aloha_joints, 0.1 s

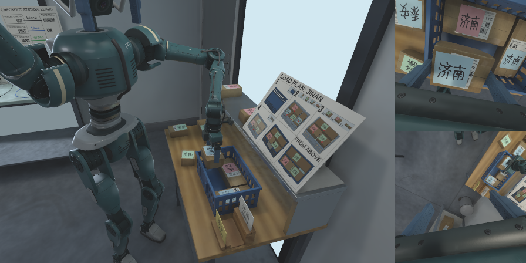R joints 151 33 -108 79 -42 115 -131, 371 -190 722, 0 0 -100, 0 100 0, 110. L joints 78 40 -108 101 74 -68 -69, 422 175 166, 0 1 -100, 71 -70 -1, 103. Torso joints 500. Base. Camera 764 -528 775, -43 72 -54, 86 51 0
[1.360, 0.700, -1.886, 1.769, 1.299, -1.182, -1.196, 0.94, 2.635, 0.575, -1.893, 1.387, -0.741, 2.011, -2.284, 1.00, 0.500, 0.000, 0.000, 0.000]

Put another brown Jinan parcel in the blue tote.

[1.281, 0.665, -1.904, 1.685, 1.244, -1.114, -1.207, 0.82, 2.635, 0.576, -1.893, 1.388, -0.741, 2.011, -2.284, 1.00, 0.500, 0.000, 0.000, 0.000]
